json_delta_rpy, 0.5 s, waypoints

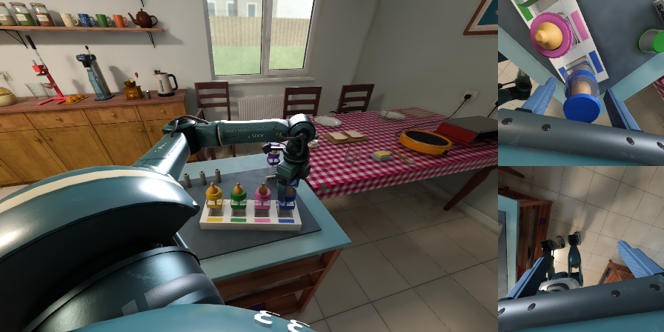R 393 -276 476, 0 0 -100, 0 -100 0, 110. L 451 255 150, 0 0 -100, 100 8 0, 75. Base. Head 46 36. Camera 90 63 529, 56 58 -59, 72 -69 0

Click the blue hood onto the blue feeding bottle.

{"left": {"position": {"x": -0.1, "y": 0.1, "z": -40.9}}, "base": {"forward": 0.1, "left": -0.1, "turn_left": 0.0}}
